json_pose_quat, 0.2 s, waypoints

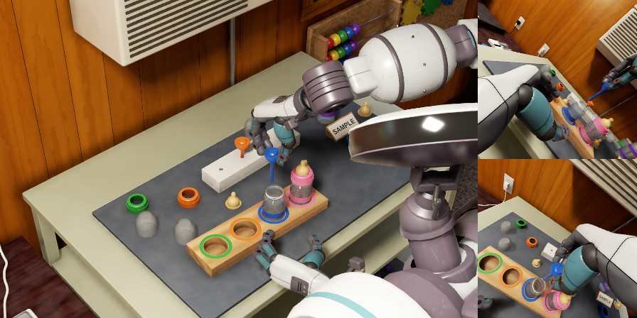R 645 -195 222, 1 0 -100, 100 3 1, 31, tips 21 30 153, 30 81 155, 6 82 154. L 512 -131 92, 70 -68 -23, -69 -72 0, 69, tips 21 -13 153, 30 -102 155, 6 -102 155. Base. Camera -217 691 1269, 56 -51 -66, -67 -74 1
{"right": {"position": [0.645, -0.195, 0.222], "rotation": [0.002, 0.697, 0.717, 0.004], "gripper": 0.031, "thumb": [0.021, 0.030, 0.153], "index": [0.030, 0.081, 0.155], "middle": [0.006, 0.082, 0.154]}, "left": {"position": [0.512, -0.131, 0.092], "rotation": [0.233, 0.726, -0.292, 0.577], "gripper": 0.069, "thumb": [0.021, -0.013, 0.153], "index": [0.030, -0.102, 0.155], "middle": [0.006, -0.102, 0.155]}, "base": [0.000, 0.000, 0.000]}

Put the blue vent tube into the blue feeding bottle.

{"right": {"position": [0.634, -0.194, 0.215], "rotation": [-0.003, 0.695, 0.719, 0.000], "gripper": 0.016, "thumb": [0.021, 0.035, 0.152], "index": [0.030, 0.076, 0.154], "middle": [0.006, 0.081, 0.154]}, "left": {"position": [0.513, -0.131, 0.091], "rotation": [0.233, 0.727, -0.292, 0.576]}}
